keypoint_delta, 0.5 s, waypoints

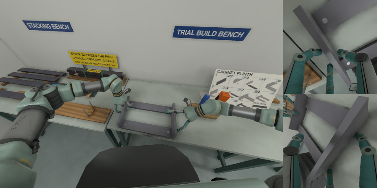R 221 572 333, -69 71 14, 69 71 -14, 142, tips 0 -82 147, 71 41 147, -71 41 147. L -133 561 404, 7 100 -1, 98 -7 -20, 48, tips 0 31 146, 28 -16 147, -28 -16 146. Base. Camera 621, 0 71 70, 100 0 0

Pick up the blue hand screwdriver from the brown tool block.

R519451505517526498496487504t500515499i488493499m513493499 L489431500495500502504499500t500500500i500500500m500500500 B500500500
